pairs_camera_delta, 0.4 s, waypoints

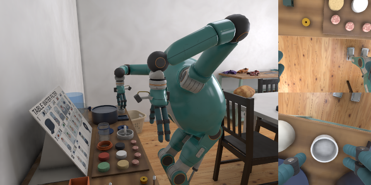R -131 91 1289, 2 98 22, 44 19 -88, 59, tips 0 -38 146, 12 37 147, -12 37 147. L 66 127 643, 1 97 22, -20 -22 96, 126, tips 0 75 145, 12 -74 147, -12 -74 147. Base. Camera 438, -2 -97 -23

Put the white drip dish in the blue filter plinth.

R: position x=-1 y=+30 z=+7 grip=-3 thumb thumb_x=+0 thumb_y=+2 thumb_z=+0 index index_x=+0 index_y=-1 index_z=+0 middle middle_x=+0 middle_y=-1 middle_z=+0 | L: position x=+0 y=+0 z=+0 | base forward=+0 left=+0 turn_left=+0.0
